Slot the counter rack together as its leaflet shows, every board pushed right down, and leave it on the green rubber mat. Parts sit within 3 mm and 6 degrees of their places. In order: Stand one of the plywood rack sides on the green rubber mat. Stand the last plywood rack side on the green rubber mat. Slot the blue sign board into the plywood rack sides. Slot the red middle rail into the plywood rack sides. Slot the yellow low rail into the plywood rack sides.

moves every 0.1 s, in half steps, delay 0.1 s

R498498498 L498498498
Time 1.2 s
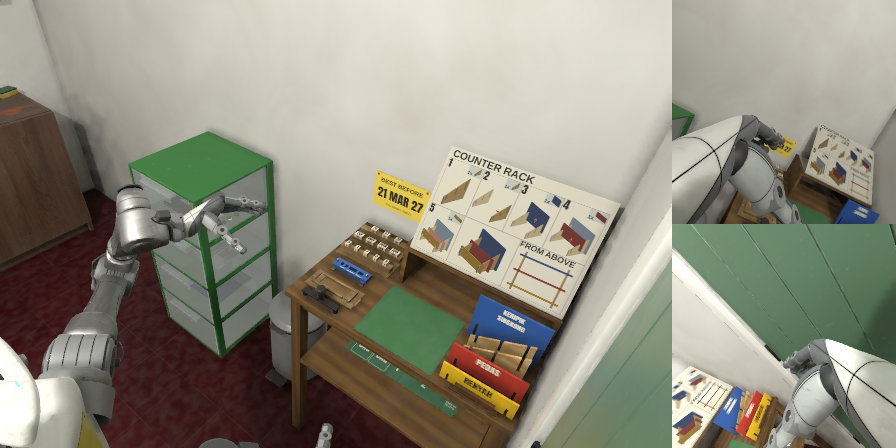C537 R518663327548531582584508447103t509490633i525612635m507613635r489613631e480613223 L459654447593534489480523405104t509510633i525388635m506387635r489387631e364711460

R498496498 L498496498
R498490498e502492502 L498490498e500492500
R498480496e502482500 L498480496e500482500
R498472496e502472502 L498470496e500472500
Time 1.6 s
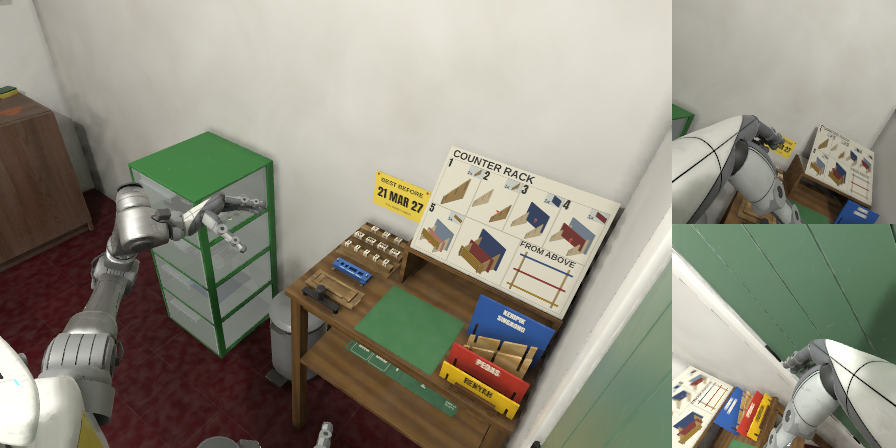C537 R518662327548531582584508447103t509490633i525612635m507613635r489613631e480613223 L459653447593535489480523405104t509510633i525388635m506387635r489387631e364710460

R498464496e502466502 L498462496e500466500
R498456498e502460502 L498454498e500458500
R498448498e498456500 L498448498e502450502
R498448498e496456498 L498448498e502450504
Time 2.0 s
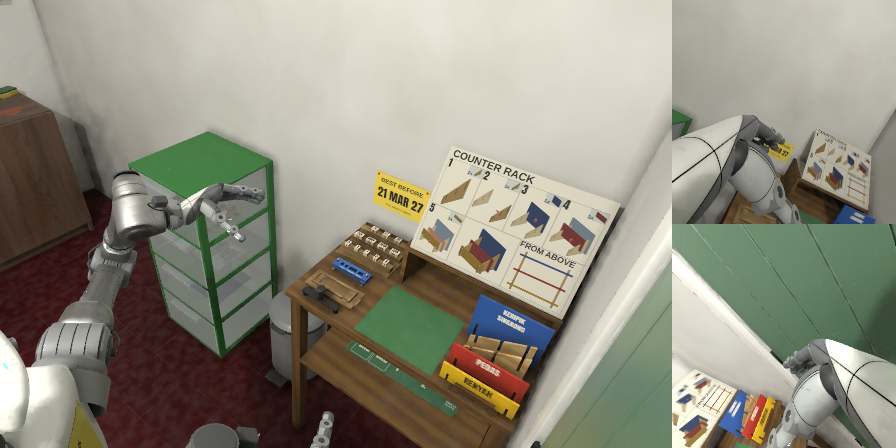C537 R518653327548531582584508447103t509490633i525612635m507613635r489613631e480605223 L459644447593535489480523405104t509510633i525388635m506387635r489387631e364702460

R498454498e498460500 L498452496e502456502
R498458498e502462500 L498456496e500460500
R498458498e502460500 L498456498e500460500
R498456496e500460500 L498456498e500460500
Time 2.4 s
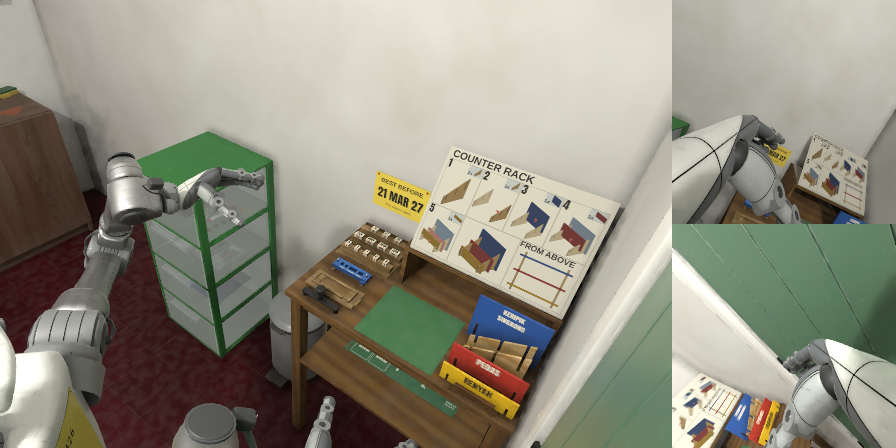C537 R518643327548531582584508447103t509490633i525612635m507613635r489613631e479596222 L459635447593535489480523405104t509510633i525388635m506387635r489387631e364692461

R498458496e502460502 L498458498e500462500
R498458498e502458502 L498458496e500460500
R498460498e502460502 L498458496e500460500
R498456498e500460500 L498456498e500458500
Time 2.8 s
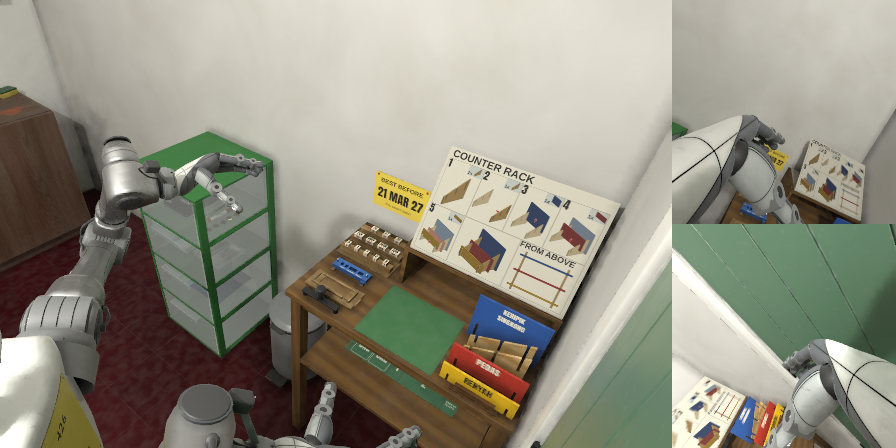C537 R518634327548531582584508447103t509490633i525612635m507613635r489613631e479587222 L459626447593535489480523405104t509510633i525388635m506387635r489387631e364683461

R498458496e502460500 L498456498e500460500
R498456496e502458502 L498456496e500458500
R498458498e502458502 L498458496e500460498
R498456498e502460502 L498456498e500460500
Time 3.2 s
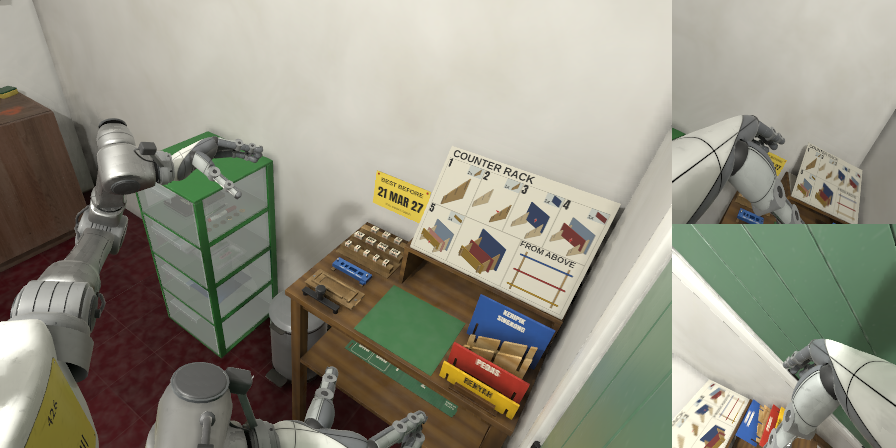C537 R518625327548531582584508447103t509490633i525612635m507613635r489613631e479578222 L460617447593535489480523405104t509510633i525388635m506387635r489387631e364674461

R498456498e502460500 L498454498e500458500
R498456496e500458500 L498454496e500456500
R498456496e500458502 L498456496e500460500
R498458496e502460502 L496458498e500462498
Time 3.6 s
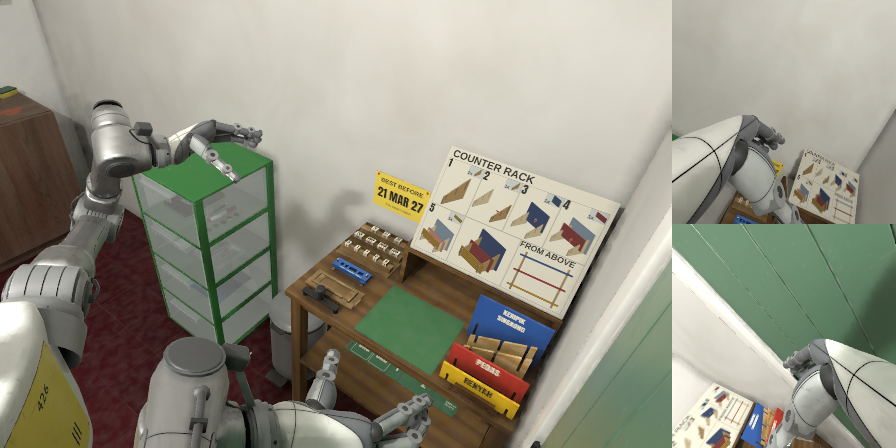C537 R518616327548531582584508447103t509490633i525612635m507613635r489613631e479569222 L460607447593535489480523405104t509510633i525388635m506387635r489387631e364665461

R498458498e502460502 L496456498e500460500
R498460498e502460502 L498458496e500460500
R498458498e502460502 L498458496e500460500
R498458496e502460502 L498458496e500460500
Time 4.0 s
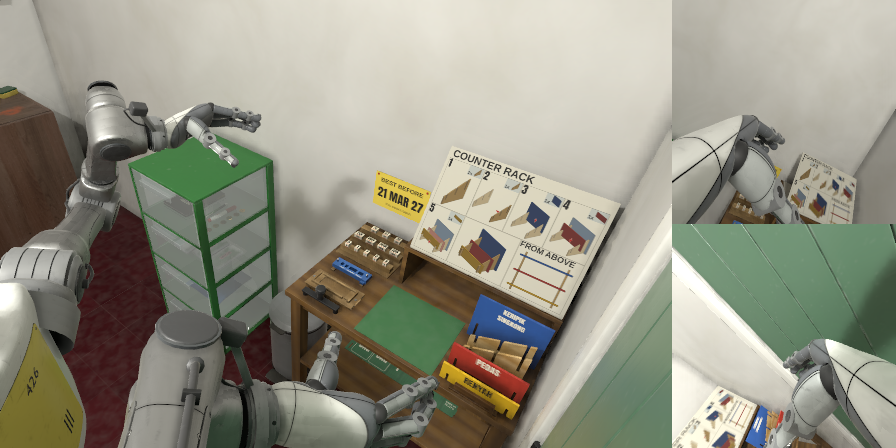C537 R518607327548531582584508447103t509490633i525612635m507613635r489613631e479560222 L459599447593535489480523405104t509510633i525388635m506387635r489387631e364656461

R498456496e502460502 L498456498e500460500
R498460496e504460504 L498460498e500462498
R498468498e508462506 L498466496e496470494
R498478498e506472506 L498476496e496478496
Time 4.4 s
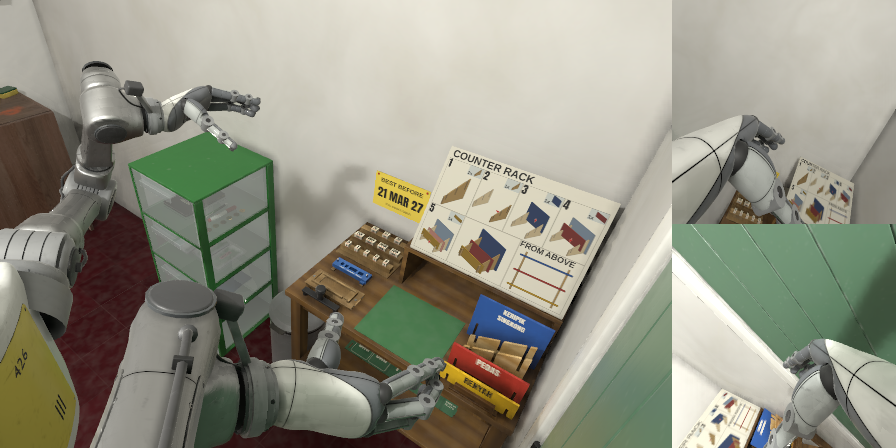C537 R518599327548531582584508447103t509490633i525612635m507613635r489613631e479551222 L459590447593535489480523405104t509510633i525388635m506387635r489387631e364648461

R498486498e502484504 L498486498e500488498
hold
hold
hold
hold
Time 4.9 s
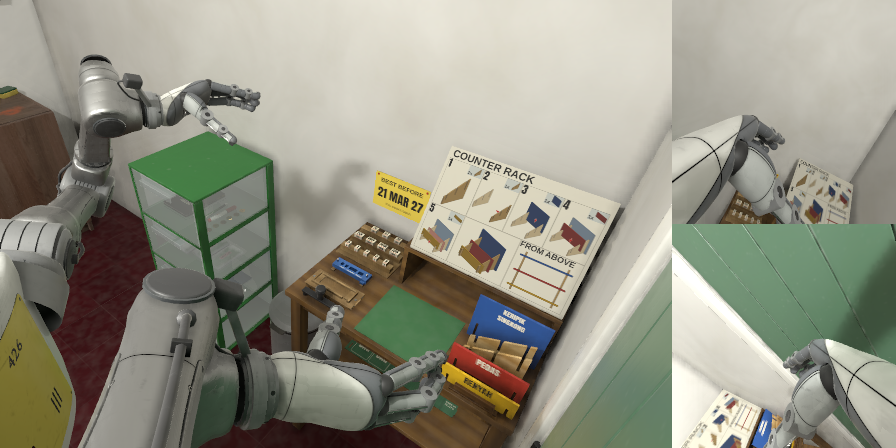C537 R518597327548531582584508447103t509490633i525612635m507613635r489613631e480547223 L460588447593535489480523405104t509510633i525388635m506387635r489387631e364645460

B501501502
B503503509
R498498498 L498498498 B507506519
B511510531
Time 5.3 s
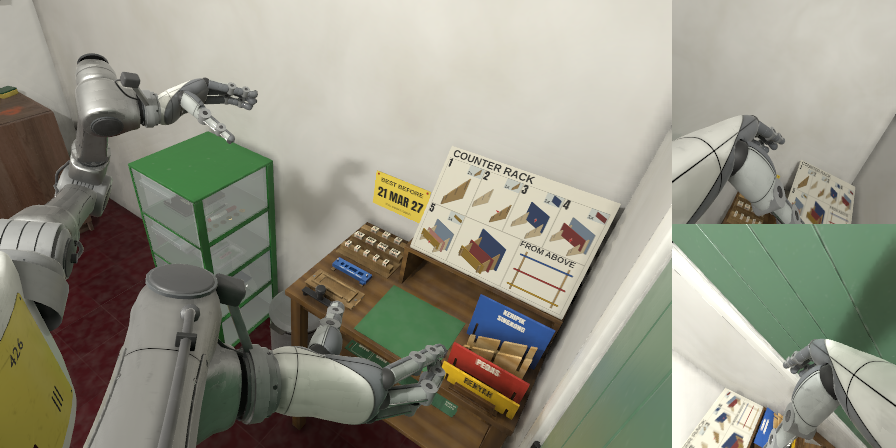C537 R518596330547531583585508449103t509490633i525612635m507613635r489613631e482547225 L458588449593535491482523404104t509510633i525388635m506387635r489387631e363645460

B515514542
B519517552
B522520560
B524522567
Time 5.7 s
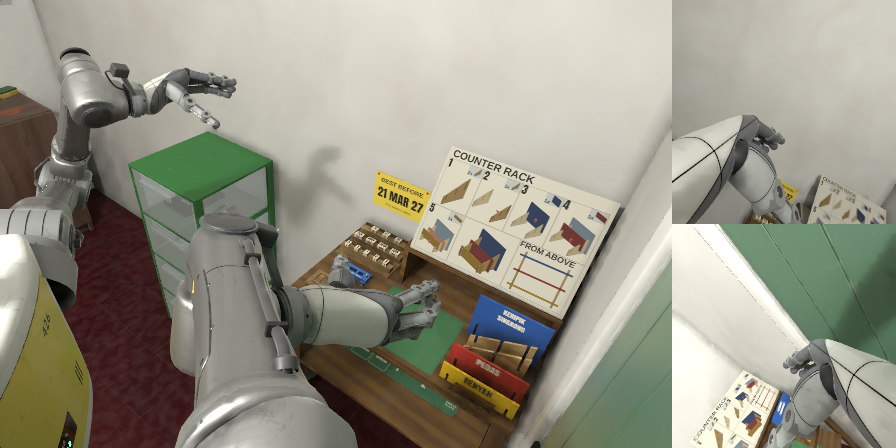C537 R521597356535531588592508461103t509490633i525612635m507613635r489613631e496547244 L444588465594535503495523403104t509510633i525388635m506387635r489387631e350645463

B525524573
B526526577
B527527579
B527526579
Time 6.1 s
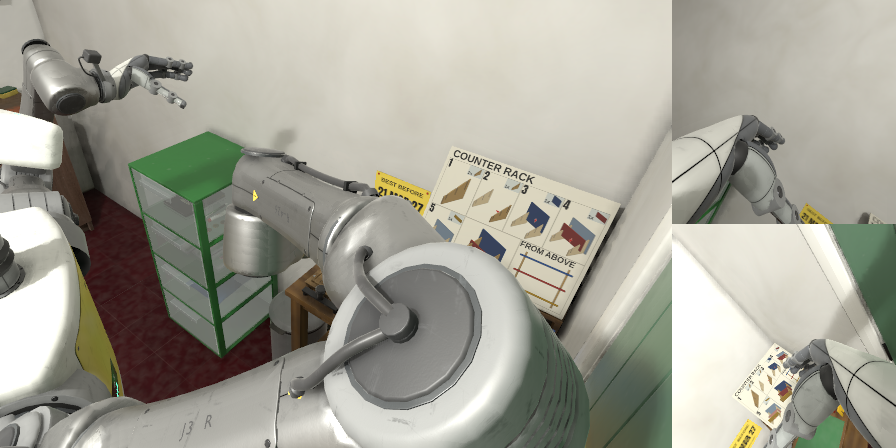C537 R516597397515531594598508482103t509490633i525612635m507613635r489613631e516547282 L417588488591535524517523404104t509510633i525388635m506387635r489387631e327645465

B527526577
B526524573
B524522568
B521520561
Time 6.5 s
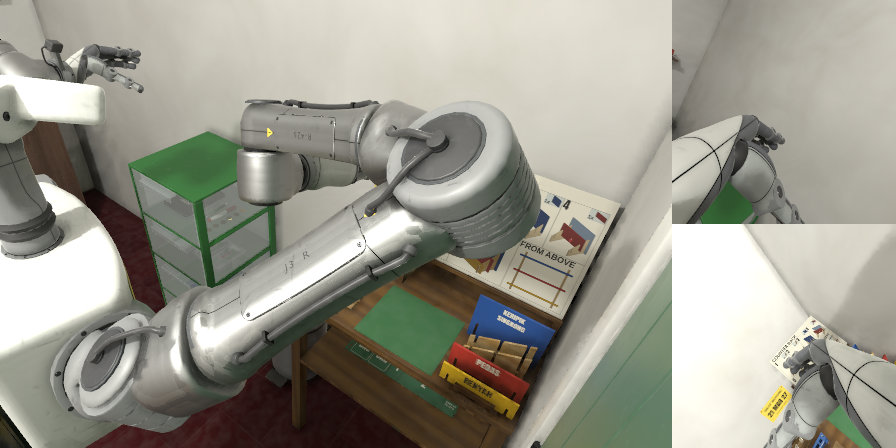C537 R502597438493531595600508504103t509490633i525612635m507613635r489613631e529547326 L386588504583535544538523410104t509510633i525388635m506387635r489387631e302645461

B518518552
B515514542
B511510531
B507506519
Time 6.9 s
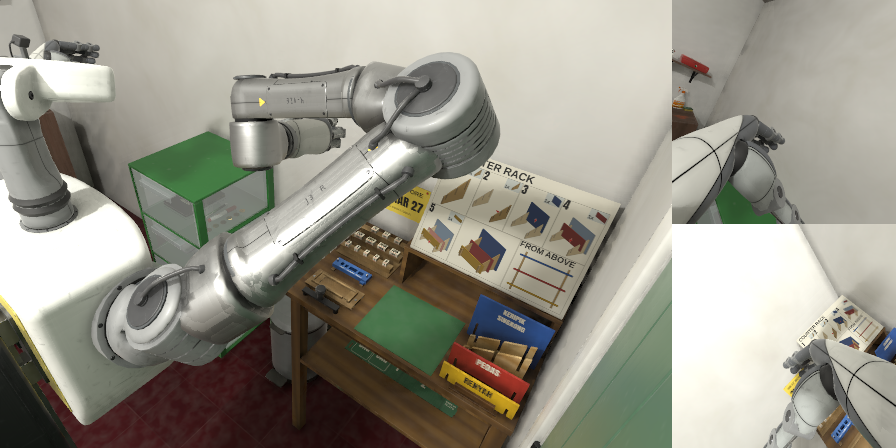C537 R488597463480531593598508519103t509490633i525612635m507613635r489613631e531547358 L363588511576535555550523417104t509510633i525388635m506387635r489387631e286645455

B503502508
hold
hold
hold
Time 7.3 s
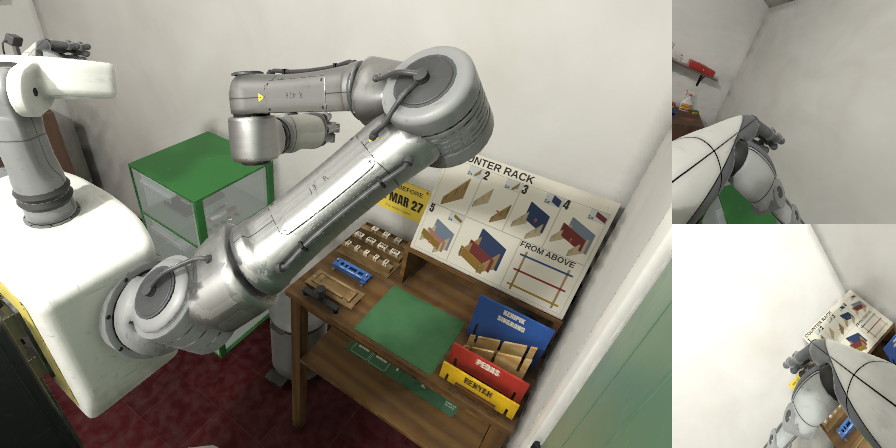C537 R486596465477531592597508521103t509490633i525612635m507613635r489613631e531547364 L360588510574535557552523418104t509510633i525388635m506387635r489387631e282644454

hold
hold
hold
hold
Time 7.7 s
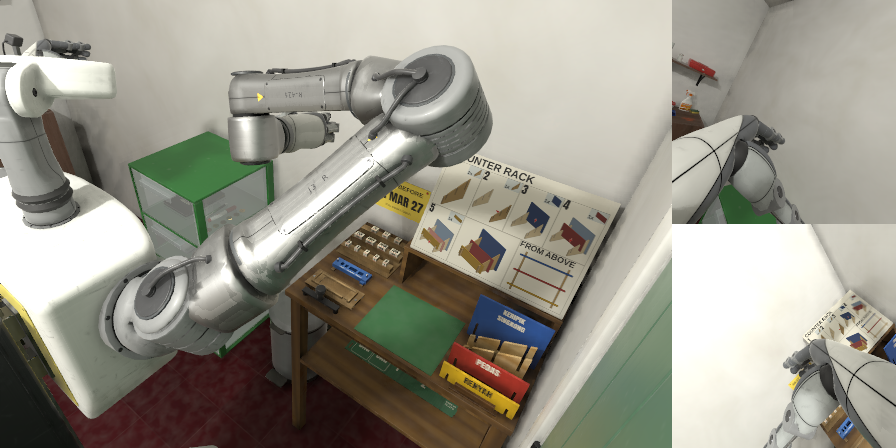C537 R486597466477531592597508521103t509490633i525612635m507613635r489613631e531547365 L360588511574535557552523418104t509510633i525388635m506387635r489387631e282645453

hold
hold
hold
Rr500498500
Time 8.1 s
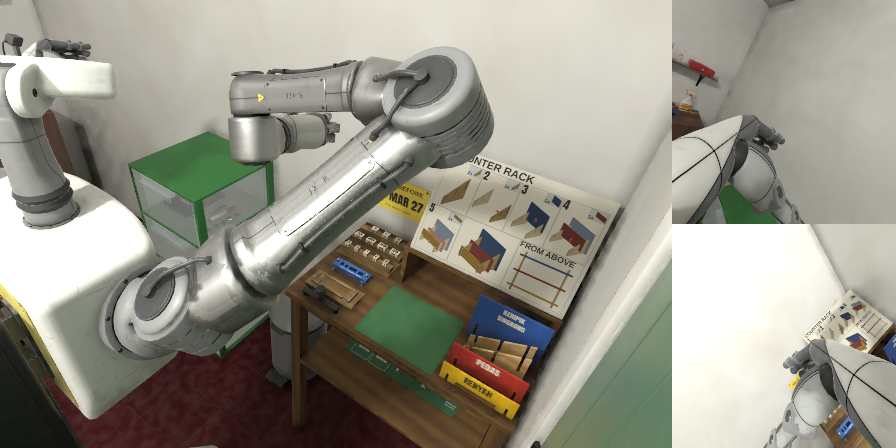C537 R486597465477531592597508521103t509490633i525612635m507613635r489613631e531547365 L360588511574535557552523418104t509510633i525388635m506387635r489387631e282645454

Rr499479500
Ri501500500r499445485
Rr500438458
Rr501458444
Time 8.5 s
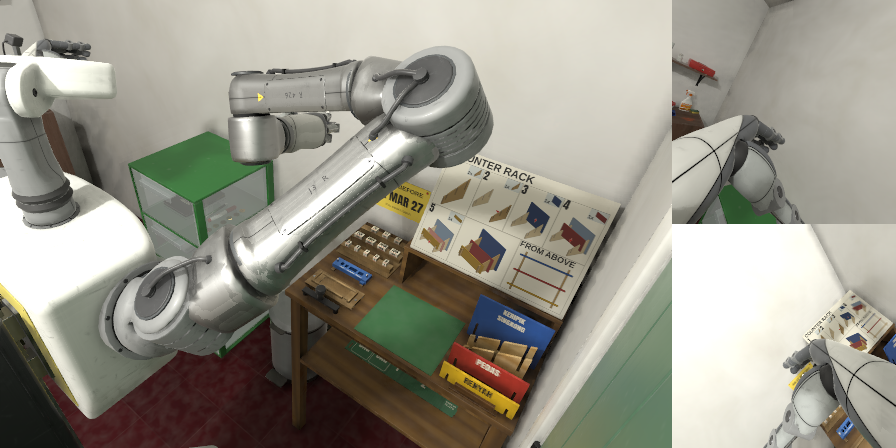C537 R486597466477531592597508521103t509490633i525612635m507613635r487570624e531547365 L360588511574535557552523418104t509510633i525388635m506387635r489387631e282645453

Rr502486459
hold
Rr501500495
R502500498500500502500t501504501i500498501m500498500r500500498
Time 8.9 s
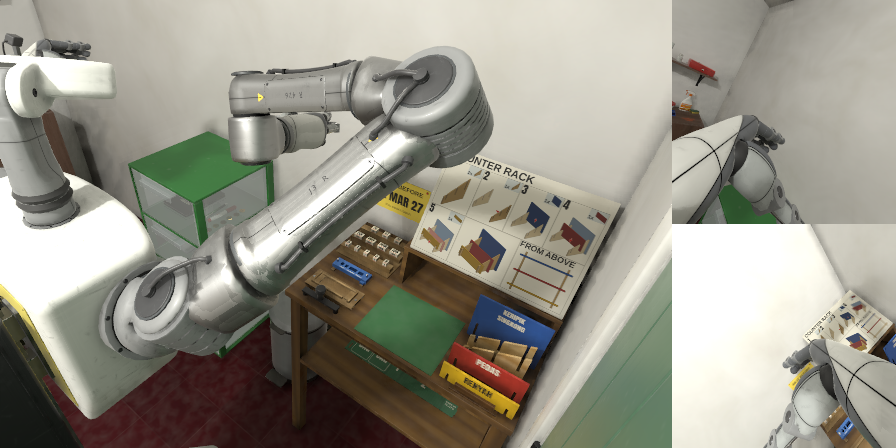C537 R486597466477531592597508521103t509490633i526612635m507613635r489543573e531547365 L360588511574535557552523418104t509510633i525388635m506387635r489387631e282645453

R514508502494496514500t501507501i500494501m500495500
R526516508490492526500t501509500i500491500m500492500
R538522512488490536500t502510500i500492499m500490500
R546526516486490544500t502510500m500489500
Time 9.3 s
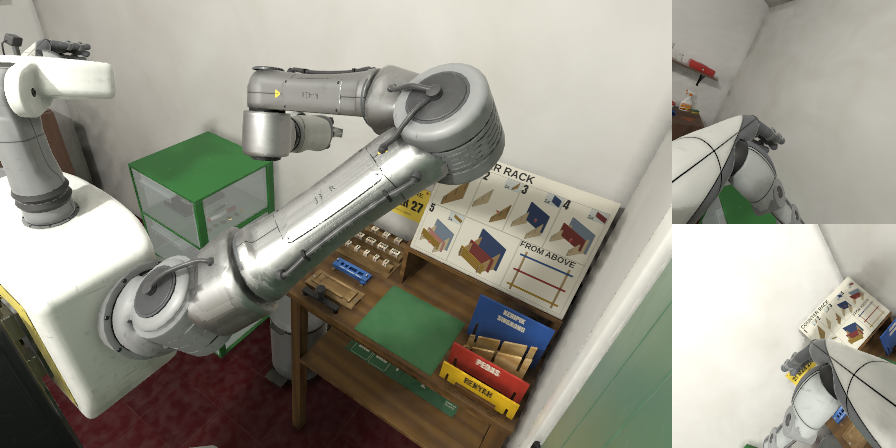C537 R489599468470532590595522523089t510499634i526603637m507606635r489543572e534550361 L360588511575535557552523418104t509510633i525388635m506387635r489387631e282645454

R550530518484488552500t502510500i500495499m500489500
R552534518484486556500t502510500i500493500m500489500
R554536518486488560500t502511500i500490500m500490500
R556536516490492562500t502510500i500490500m500490500
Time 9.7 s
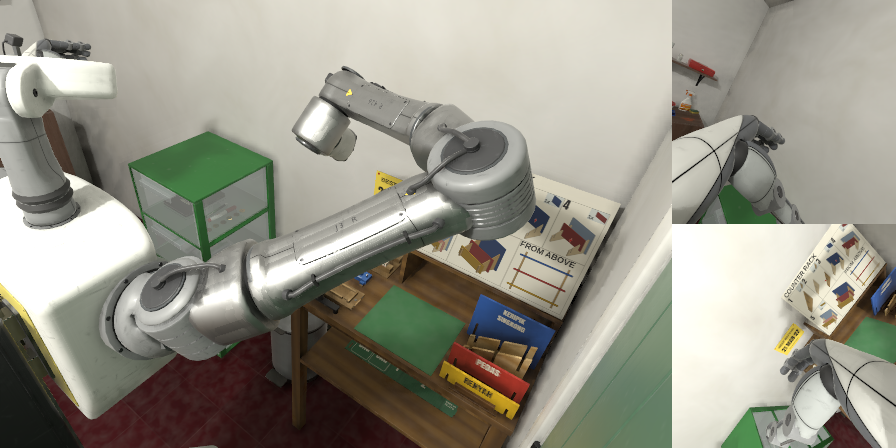C537 R498606472452527583577559525065t512511634i526595635m506592635r489543572e543562352 L360588511574535557552523418104t509510633i525388635m506387635r489387631e282645453

R556536514494494562500t502510500i500489500m500490500
R558536512496496562500t501509500i500490500m500489500
R556538510498500562500t501509500i500489500m500490500
R556540508502504562500t500502500i500494500m500495500
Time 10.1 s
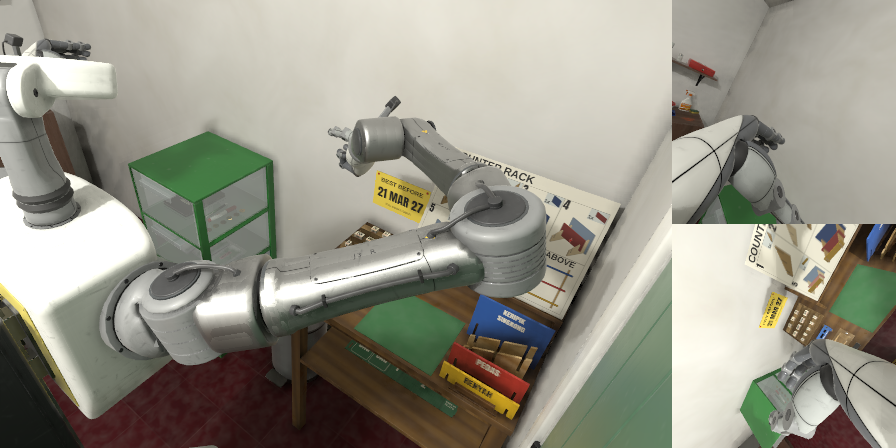C537 R509614476441507581542588522039t514524634i526581635m506578635r489543572e551579347 L360588511574535557552523418104t509510633i525388635m506387635r489387631e282645453

R552542504504506562500t500502500i500495500m500497500
R550542502504508564500t500502500i500499500m500498500
R550540500504512564500t501517496i499492498m500491497r500501498
R548542498506516562500t500501500i500498500m500499500r500501500
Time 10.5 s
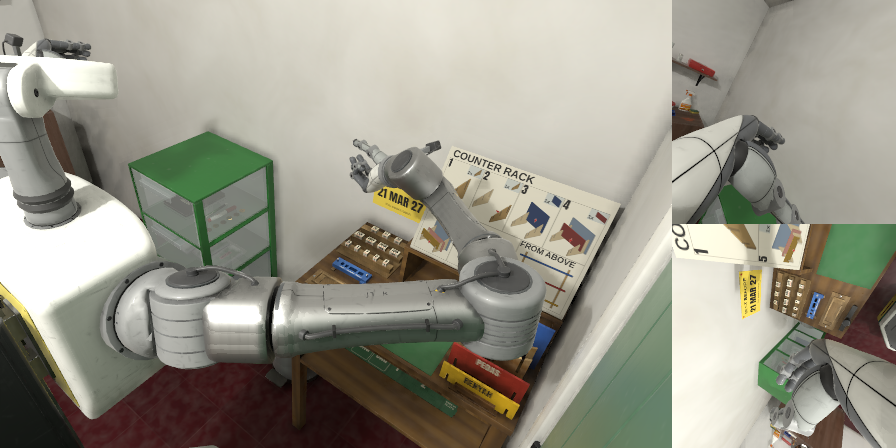C537 R520621477448481583499598522030t515528634i526575635m506573635r489543571e556602344 L360588511574535557552523418104t509510633i525388635m506387635r489387631e282645453

R548542494506518560500t500507498i500496499m500497499r500500499
R546542492506520560500t499493502i501502501m500504501r500500501
R544540490508524560500
R544540488508526558500i500502501r500500501
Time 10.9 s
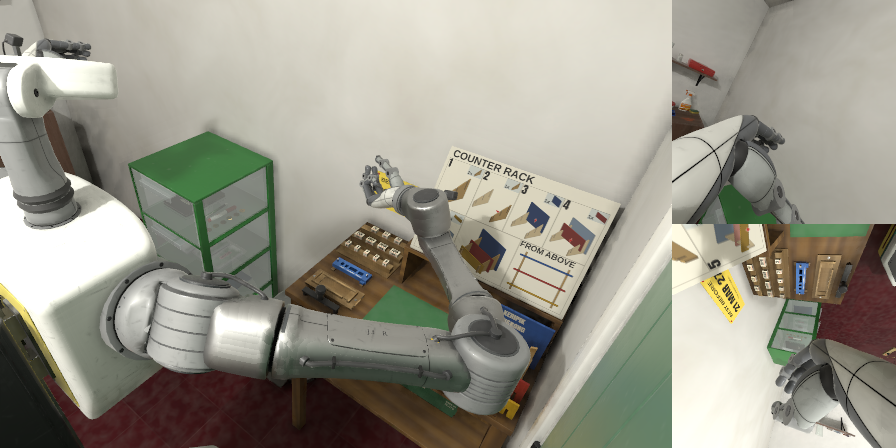C537 R532629477474461588461588527023t516532633i526572635m506571634r489544571e556625339 L360588511574535557552523418104t509510633i525388635m506387635r489387631e282645453

R544540486508528558500
R542538486506530558500t500499500
R542538482506530556500
R542538480506532554500
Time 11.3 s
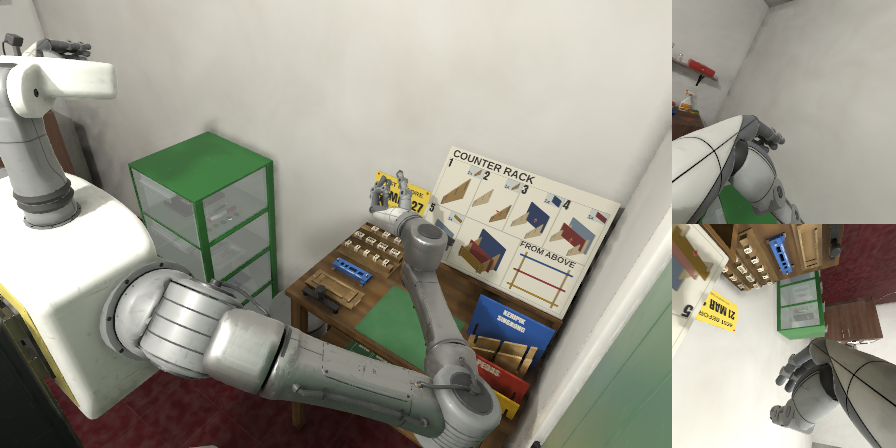C537 R543637475510454588435564541028t515529634i526573635m506573635r489544571e550648334 L360588511574535557552523418104t509510633i525388635m506387635r489387631e282645453

R542538478506534554500
R542536476506536554500
R542536474506536554500
R544536472504538552500
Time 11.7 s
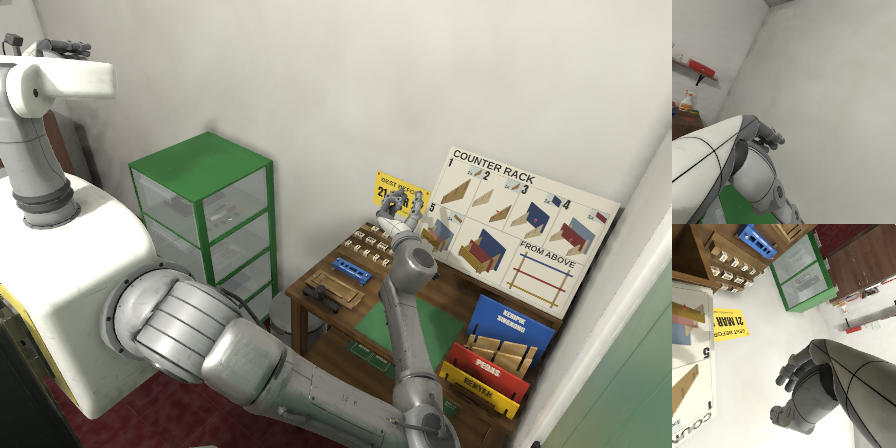C537 R553646470548462579428535560028t515528634i526573635m506573635r489544572e539668331 L360588511574535557552523418104t509510633i525388635m506387635r489387631e282645453

R544536468504538552500
R544536466504540552500
R546536464504540550500e424574528
R548534460504540550500
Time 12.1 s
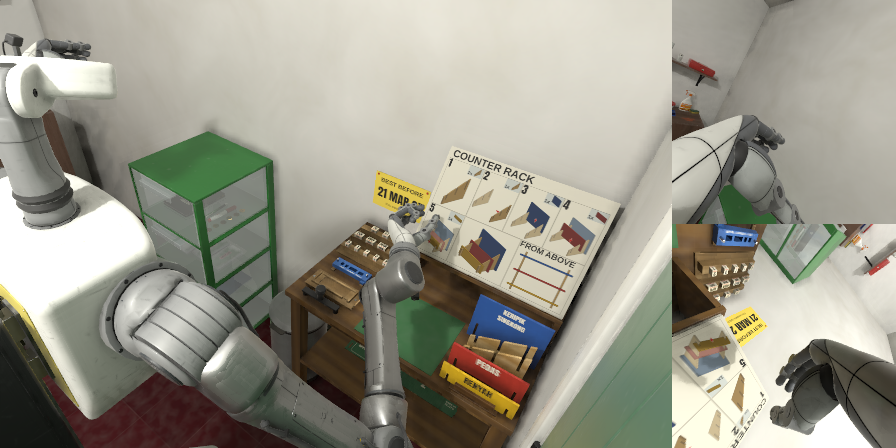C537 R564655463578485561439507579028t515528634i526573635m506573635r489544572e526684332 L360588511574535557552523418104t509510633i525388635m506387635r489387631e282645453

R548536458504540550500
R550536454504540550500
R552538450504540552500
R552538448504540552500
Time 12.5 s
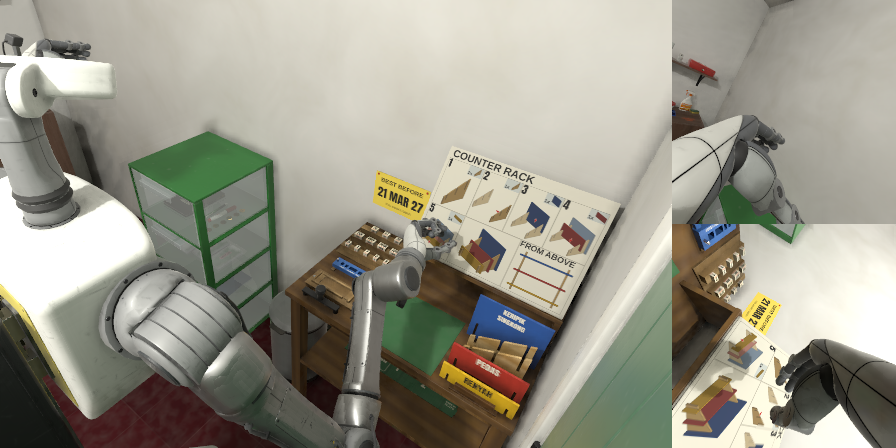C537 R576664453591515538464487592028t515528634i526573635m506573635r489544572e514694338 L360588511574535557552523418104t509510633i525388635m506387635r489387631e282645453

R554538444504540550500
R556540440504540550500
R560540434506538552500
R562542430506538552500
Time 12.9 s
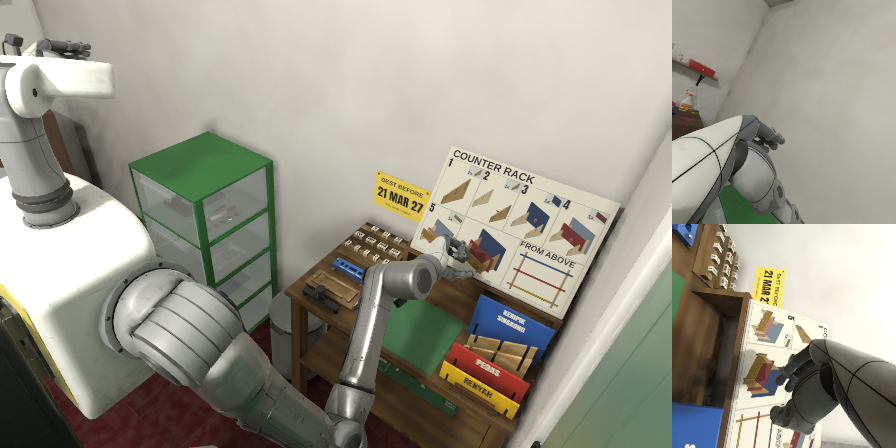C537 R587675441586549513498476597028t515528634i526573635m506573635r489544572e508698345 L360588511574535557552523418104t509510633i525388635m506387635r489387631e282645453

R562544426506538550500
R562546424508538550500e508492528
R560544424508536548500
R556542426508532546500
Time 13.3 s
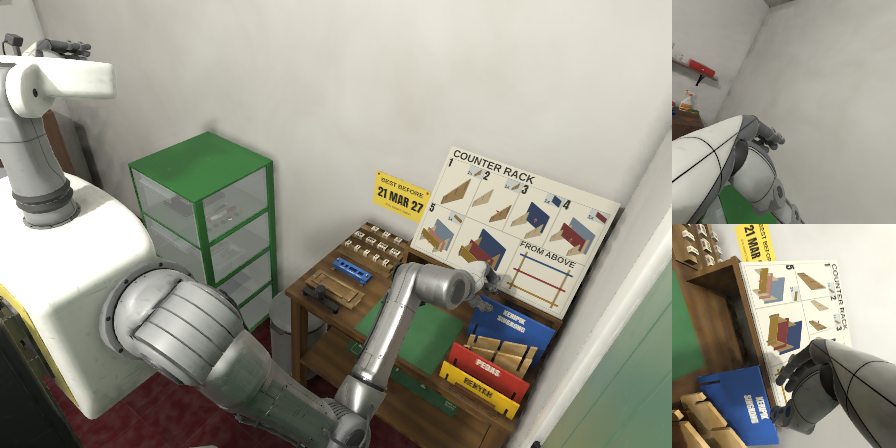C537 R600686424564577497533477591028t515528634i526573635m506573635r489544572e510696349 L360588511574535557552523418104t509510633i525388635m506387635r489387631e282645453

R548534432508528538500
R540530442506524530500
R530522458504516522500
R518514472502510514500
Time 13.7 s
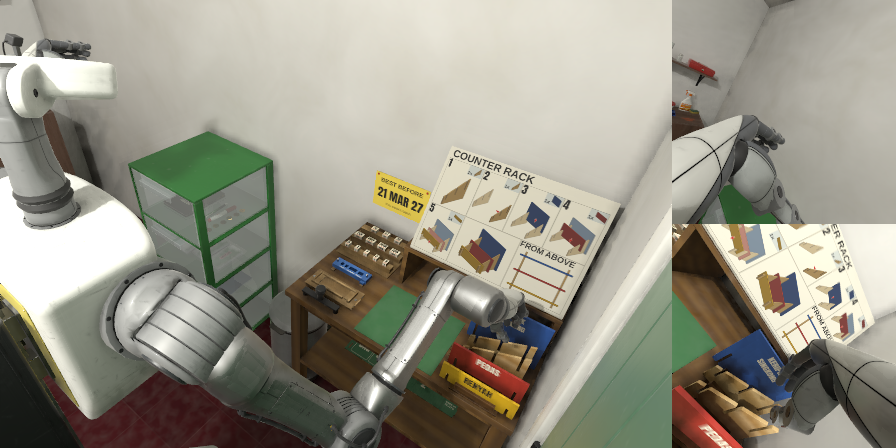C537 R609694411540591491555484582028t515528634i526573635m506573635r489544572e514693351 L360588511574535557552523418104t509510633i525388635m506387635r489387631e282645453

R510506482502506508500
R506502488502504504500
hold
hold
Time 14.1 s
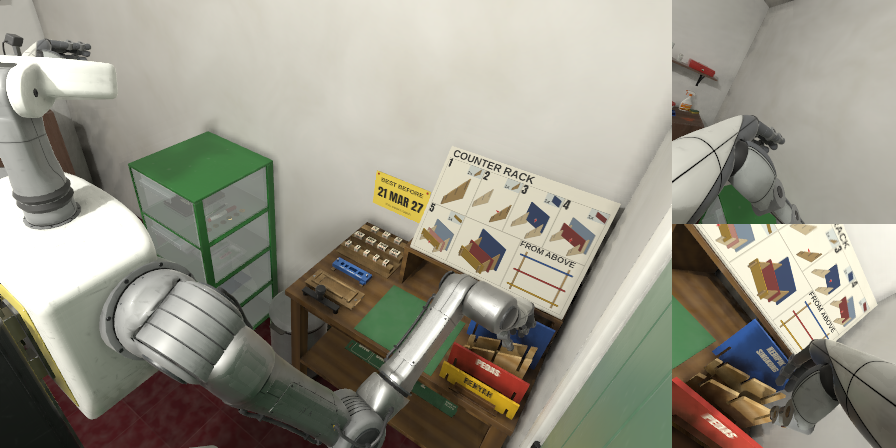C537 R611696408534594492559486579028t515528634i526573635m506573635r489544572e516692351 L360588511574535557552523418104t509510633i525388635m506387635r489387631e282645453

hold
hold
hold
R500498496
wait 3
R502526500t501504500i500496500m500498501
R506554504t501505500i500495500m500496501
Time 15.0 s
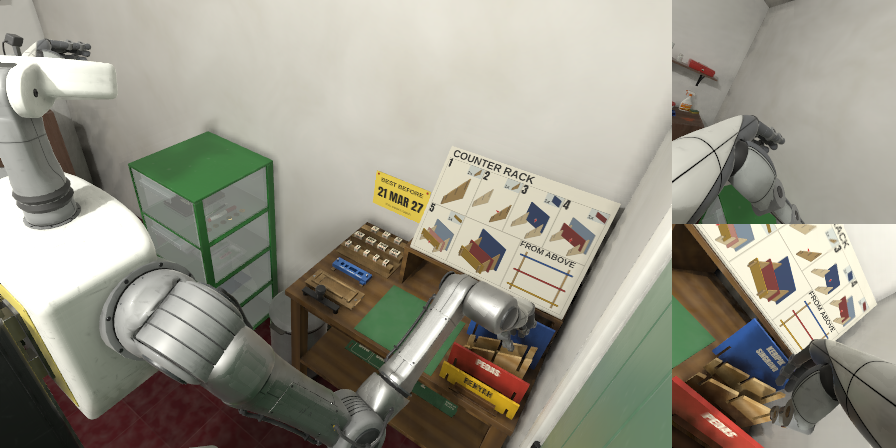C537 R611696408534594491559486579028t515528634i526573635m506573635r489544572e516692351 L360588511574535557552523418104t509510633i525388635m506387635r489387631e282645453

R506572504t501505500i500495500m500495500
R504574504500500500500t501504500i500495500m500494500
R502560502t501504500i500495500m500494500
R500538498t501504500i500494500m500495500
